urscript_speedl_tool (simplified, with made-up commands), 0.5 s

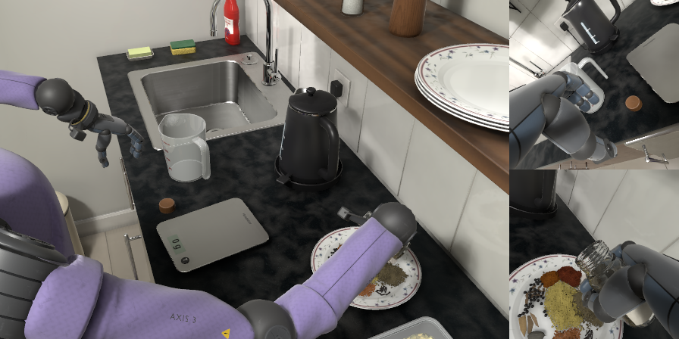R 232 714 690, -17 97 17, 60 -3 80, 0, tips 17 30 103, 26 38 104, 7 38 104. L -311 648 904, -1 100 0, -82 -1 -57, 57, tips 17 -4 106, 26 -76 106, 7 -76 106. Camera 810, -1 61 80, 100 1 0

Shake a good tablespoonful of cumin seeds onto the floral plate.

right: speedl(in_tool([0.222, -0.057, 0.008, 0.19, 0.72, -0.16]), a=5)
right: rq_move(255)
right: set_thumb([0.000, 0.000, 0.000])
right: set_index([0.000, 0.000, 0.000])
right: set_middle([0.000, 0.000, 0.000])
left: speedl(in_tool([0.000, 0.000, 0.000, 0.00, 0.00, 0.00]), a=5)
left: rq_move(80)
left: set_thumb([0.000, 0.000, 0.000])
left: set_index([0.000, 0.000, 0.000])
left: set_middle([0.000, 0.000, 0.000])
